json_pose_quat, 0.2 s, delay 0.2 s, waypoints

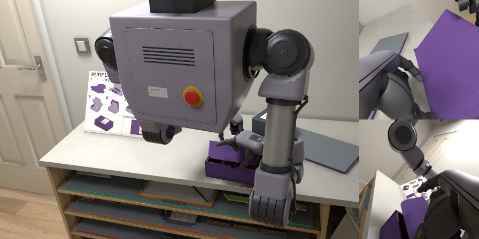R 269 -9 129, 16 63 -76, 10 75 65, 66, tips 16 -7 123, 26 105 125, 5 44 74, -11 40 66, -27 38 60. L 424 45 86, -24 -2 -97, -17 98 2, 37, tips 15 -11 124, 24 -82 126, 5 -44 74, -11 -40 66, -27 -38 60. Base. Camera -710 -360 829, 77 43 -47, 44 -89 -9
{"right": {"position": [0.269, -0.009, 0.129], "rotation": [0.056, 0.077, 0.934, 0.344], "gripper": 0.066, "thumb": [0.016, -0.007, 0.123], "index": [0.026, 0.105, 0.125], "middle": [0.005, 0.044, 0.074], "ring": [-0.011, 0.040, 0.066], "little": [-0.027, 0.038, 0.060]}, "left": {"position": [0.424, 0.045, 0.086], "rotation": [0.120, 0.087, -0.989, 0.002], "gripper": 0.037, "thumb": [0.015, -0.011, 0.124], "index": [0.024, -0.082, 0.126], "middle": [0.005, -0.044, 0.074], "ring": [-0.011, -0.040, 0.066], "little": [-0.027, -0.038, 0.060]}, "base": [0.000, 0.000, 0.000]}

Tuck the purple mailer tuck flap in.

{"right": {"position": [0.284, -0.015, 0.129], "rotation": [0.089, 0.207, 0.928, 0.296], "thumb": [0.013, -0.008, 0.123]}, "left": {"position": [0.421, 0.046, 0.079], "rotation": [0.125, 0.093, -0.988, -0.004], "thumb": [0.016, -0.010, 0.124], "index": [0.024, -0.083, 0.125]}}
